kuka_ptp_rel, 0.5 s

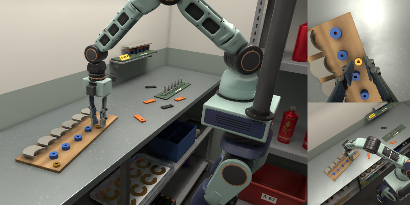R joints -43 48 -21 94 23 43 93, 504 250 44, 0 0 -100, -99 -13 0, 31. Torso joints 419. Base. Camera -156 963 531, 46 -80 -38, -86 -51 6

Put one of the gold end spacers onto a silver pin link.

PTP_REL {A1 0.36, A2 0.74, A3 0.47, A4 -0.06, A5 0.41, A6 -0.86, A7 -0.35}
